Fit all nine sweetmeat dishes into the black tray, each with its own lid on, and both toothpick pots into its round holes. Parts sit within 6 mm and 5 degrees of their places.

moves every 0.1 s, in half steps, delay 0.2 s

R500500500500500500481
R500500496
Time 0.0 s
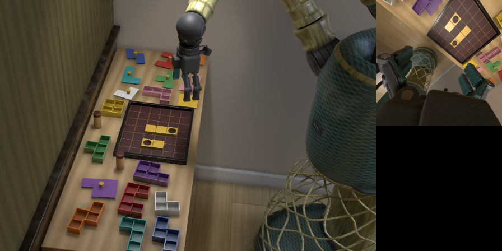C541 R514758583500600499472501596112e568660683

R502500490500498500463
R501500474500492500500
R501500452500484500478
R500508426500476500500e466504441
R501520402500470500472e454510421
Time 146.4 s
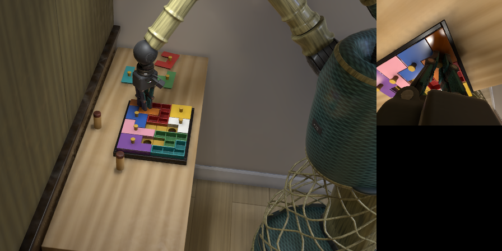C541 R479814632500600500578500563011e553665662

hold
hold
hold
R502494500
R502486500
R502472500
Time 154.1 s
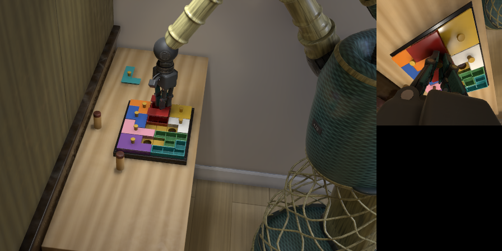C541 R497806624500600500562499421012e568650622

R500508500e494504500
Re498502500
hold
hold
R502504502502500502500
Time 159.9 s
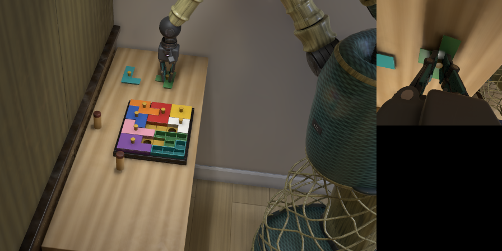C541 R501821689500600500599500486013e566661683

hold
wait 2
R502490500
R502482498
R502464486500496500500
R503448472500488500500
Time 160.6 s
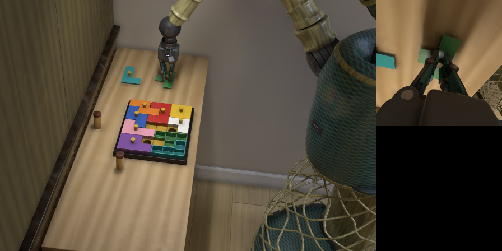C541 R501821689500600500599500486011e566661683

R505440446500476500500
R506444424500464500500e531468479
R508454406502456498500e523474477
R507468396500450498500
R507482392500448500500
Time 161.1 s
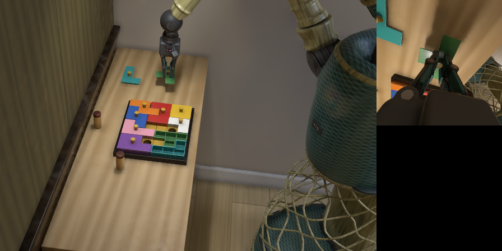C541 R501809680499600500600501499011e574653678

R507494390498450500500
R507500388498450498500e485504480
R507500390498448498500e482508482
R507500392498448500500e479508477
R507500390498448500500e477508475
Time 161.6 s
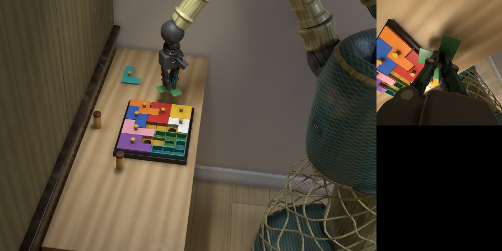C541 R502803648500600501587500549011e574650670

R507500390500448500500e475512473
R507500390500450500500
R507500390498450500500
R507500392498450498500
R507500400498452498500e469520477
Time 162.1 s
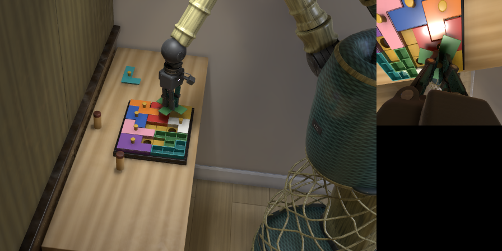C541 R504804618500600501553499584011e567652660

R506502412498458500500e471520481
R504506436498470500500
R503514458498480500500
R501522478
R500526494500498500500
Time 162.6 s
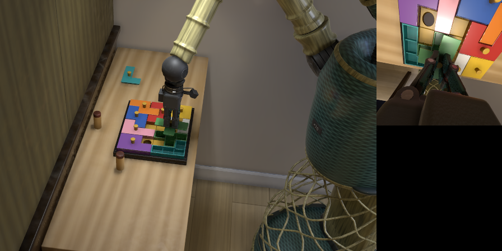C541 R505804593500600501515499599011e560656652

R500522500
R500516500
R500510500
hold
hold
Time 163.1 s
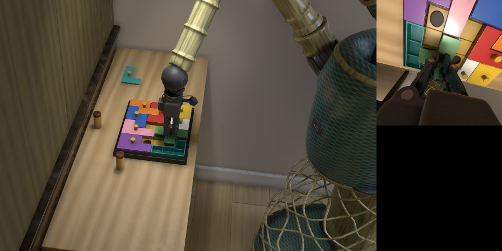C541 R505810590500600500511500599011e556659648

hold
R500504500498498500500
R500508502
R500510502
R500508500
R502508498
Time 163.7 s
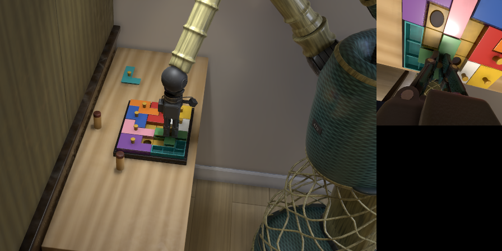C541 R505812590500600499510501599011e555660648

R502508498
R500508500
R500506502
hold
hold
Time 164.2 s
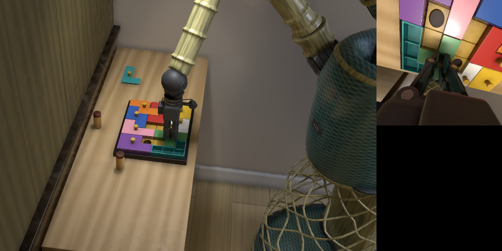C541 R505814590500600499510501599011e554661647

R500500502
R500494502
R500488500
R502484498
R502486498e502498512
R500490500e500500510
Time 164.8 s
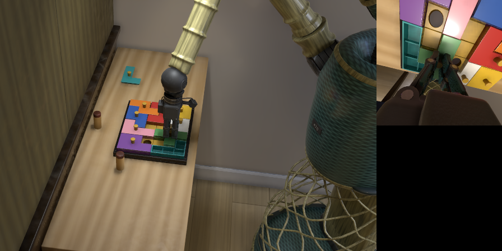C541 R505813591500600499510501599011e555661647

hold
hold
hold
R500500498502500500500
R500504496
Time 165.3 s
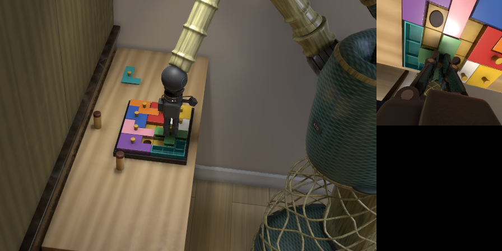C541 R505811591500600499510501599011e555660649

R502506496
R500508500
R500508500
R500508500
R500508500
